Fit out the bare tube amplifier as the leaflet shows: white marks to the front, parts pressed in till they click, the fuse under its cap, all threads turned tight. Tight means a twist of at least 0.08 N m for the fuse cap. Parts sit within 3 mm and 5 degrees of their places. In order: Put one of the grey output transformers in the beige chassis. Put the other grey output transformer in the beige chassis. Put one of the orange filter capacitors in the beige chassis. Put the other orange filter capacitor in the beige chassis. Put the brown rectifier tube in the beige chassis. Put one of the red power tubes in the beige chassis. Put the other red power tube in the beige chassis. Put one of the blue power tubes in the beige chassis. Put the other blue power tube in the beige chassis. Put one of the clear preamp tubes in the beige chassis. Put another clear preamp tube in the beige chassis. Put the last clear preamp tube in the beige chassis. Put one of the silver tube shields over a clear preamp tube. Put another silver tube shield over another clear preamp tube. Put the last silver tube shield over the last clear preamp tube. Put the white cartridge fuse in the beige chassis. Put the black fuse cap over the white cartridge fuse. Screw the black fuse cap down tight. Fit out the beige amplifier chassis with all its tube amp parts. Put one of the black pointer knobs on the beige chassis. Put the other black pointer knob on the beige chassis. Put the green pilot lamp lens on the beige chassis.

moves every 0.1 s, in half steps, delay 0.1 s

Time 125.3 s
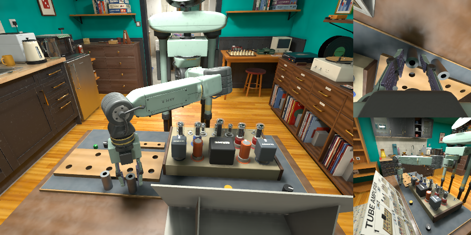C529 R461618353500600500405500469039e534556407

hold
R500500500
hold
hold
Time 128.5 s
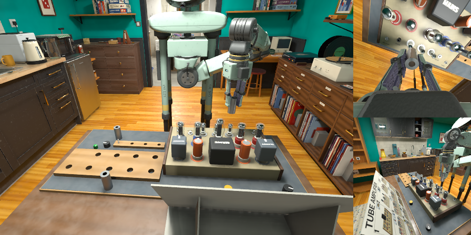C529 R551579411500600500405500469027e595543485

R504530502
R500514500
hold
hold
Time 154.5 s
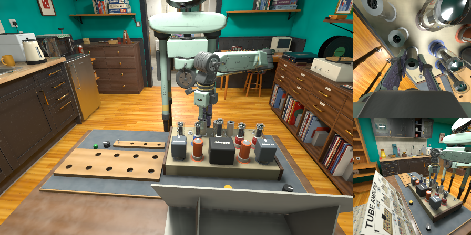C529 R524604414500600500444500417027e595554468

hold
hold
R500504500
R500508500
R500510500
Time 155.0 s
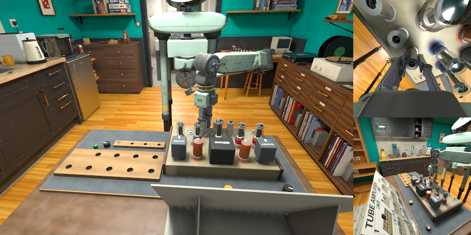C529 R525604413500600500444500417027e595554468

R500510500
R500512500
R500516500
hold
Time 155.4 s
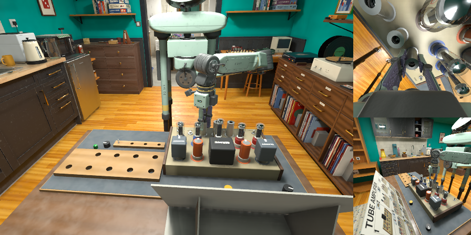C529 R524605414500600500444500417027e595554468

R500516500
hold
R500514500
R500506500
R500498500
R500496500
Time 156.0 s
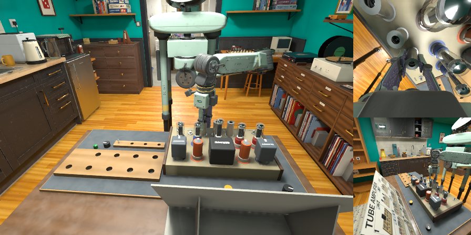C529 R524605414501600500444500417027e595554468

hold
hold
R500500500
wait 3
R500500500500500500513
hold
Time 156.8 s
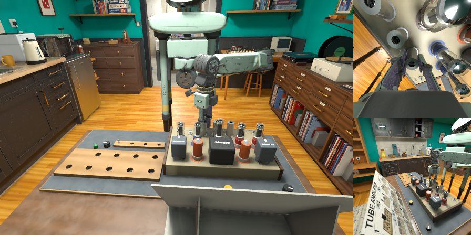C529 R524605414500600500444500417027e595554468

hold
hold
hold
hold
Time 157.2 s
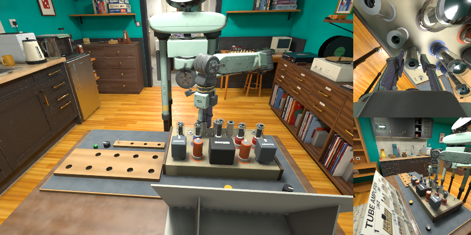C529 R524605414501600500444500417040e595554468

R500492500
R500474500
R500458500
R496448500
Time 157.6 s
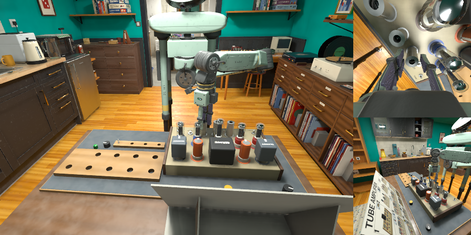C529 R525601414500600500444500417040e595553468

R479450501
R451464500
R419480499500500500495
R396494500
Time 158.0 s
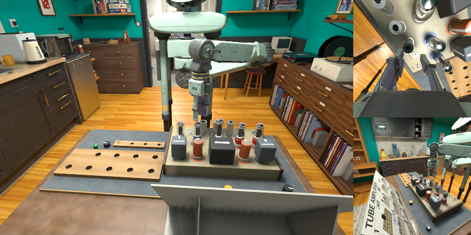C529 R517592414501600500444500417040e592547464

R384506500500500500490e440472405
R381512499e433494393
R380518500499500503493e425512389
R382522501e418516396
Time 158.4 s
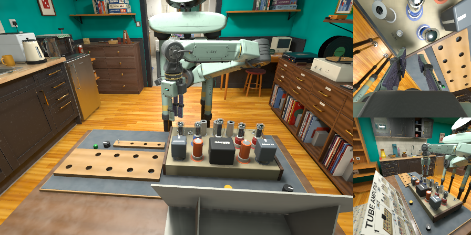C529 R492593413501600500444501417029e579541444

R380526500499500503494e406510403
R381528499e396524407
R382530501501500502496e394524418
R382534501e389514433
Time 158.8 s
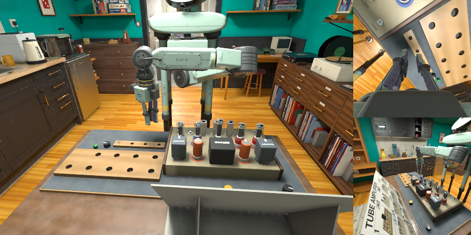C529 R467599413501600500444501417019e559544423

R388538499498500501500
R393542499
R403546500
R426546499
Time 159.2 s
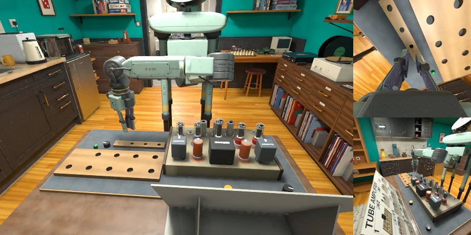C529 R443607413501600501444501417017e535546410

R450542499
R477532498
R492522498
R500510500
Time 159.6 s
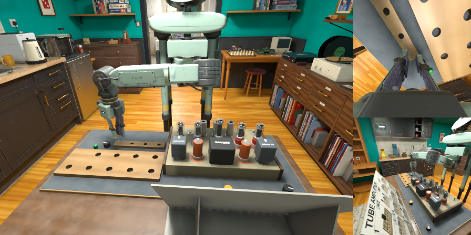C529 R434615413501600500444501417017e523549406

hold
hold
hold
R500514500
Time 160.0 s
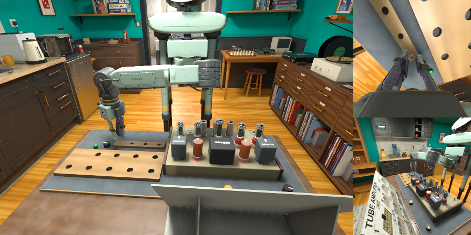C529 R434616413500600500444500417017e524550406

R501526502
R500528500
R500520500
R500510500
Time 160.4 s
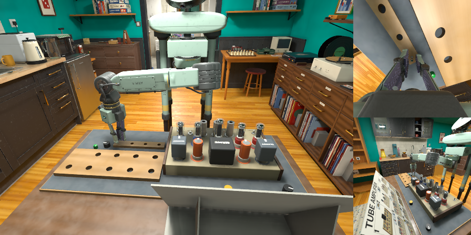C529 R434621413500600500444500417017e524552406

R500504500
hold
R500500500500500500483
hold
hold
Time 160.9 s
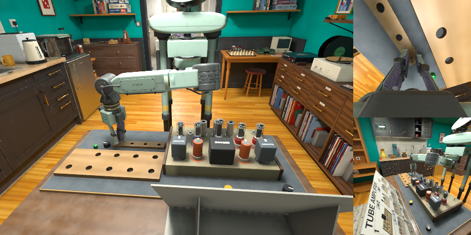C529 R434621413500600500444500417017e523553405

hold
hold
hold
hold
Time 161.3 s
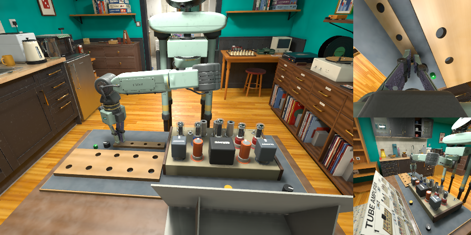C529 R434621413500600500444500417006e523553405

hold
hold
hold
R500482500
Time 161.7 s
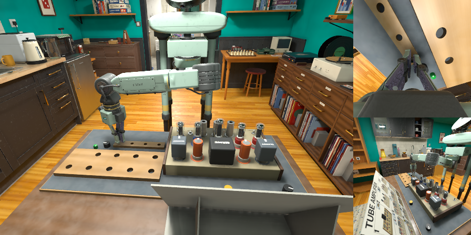C529 R434621413500600500444500417005e523553406

R503462501
R512446500
R525442498
R556440498
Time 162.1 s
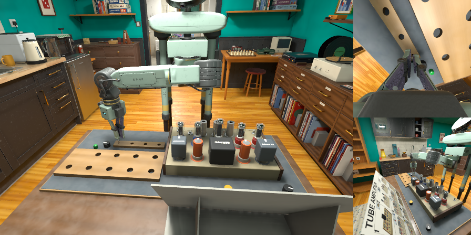C529 R435614413500600500444500417005e525549407

R588442497
R608448496
R614454497
R617460497
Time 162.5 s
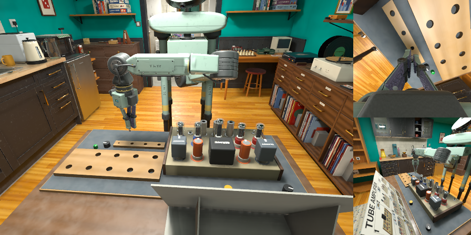C529 R452602413499600499444499417005e542545413

R618462496
R620466495
R623470496
R618472496
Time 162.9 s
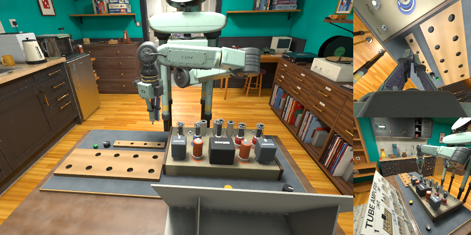C529 R477593412499600500444499417005e566546426

R620472495e583502594
R620476495e574494602
R624476495e565484615
R624480495e555494610
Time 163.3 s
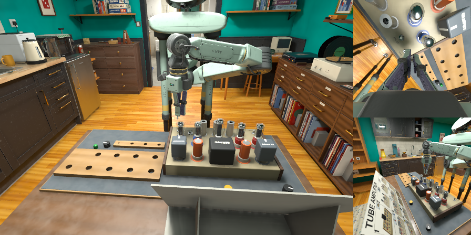C529 R503587412500600500444500417005e584548446

R623482496e542492608
R623486496e531488606
R623488496e522484602
R623494496e517502584
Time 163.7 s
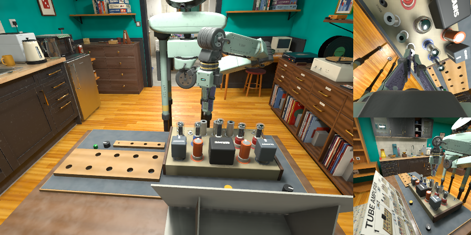C529 R529583411500600500444500417005e594547470

R624500495e510496579
R614510494e507502564
R601520495e510518546
R575538495e509520532
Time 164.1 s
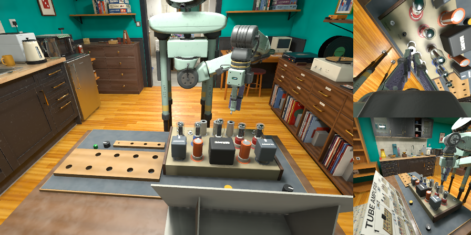C529 R555583410499600500444500417005e596546487

R546552497e500500531
R519562497e501502521
R506564498e506518510
R502552499
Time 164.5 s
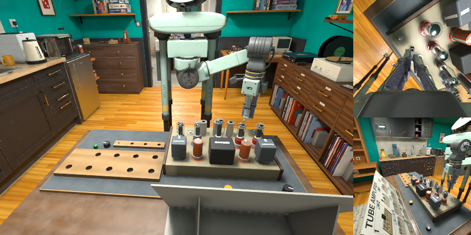C529 R566593410500600500444500417005e597549493

R500534500
R498514501
hold
hold
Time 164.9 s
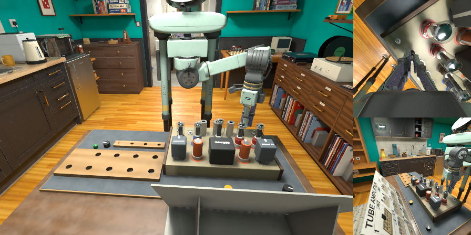C529 R567601410500600500444500417005e598552494

R500502500
R500506500497500499500
R500512500
R500512500
R500508500
